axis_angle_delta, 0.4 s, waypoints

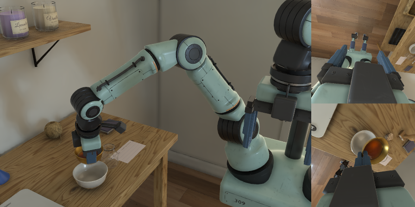R 246 -525 916, -20 -22 -96, -64 -71 29, 5. L 297 -24 1154, 0 0 -100, 0 -100 0, 94. Camera 803 8 1470, -78 -44 -45, -49 87 0

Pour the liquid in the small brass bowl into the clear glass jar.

right position: 0.0 2.8 0.0; rotation: 0.00 0.00 -1.00 3.0; gripper: 0.0
left position: 0.0 0.0 0.0
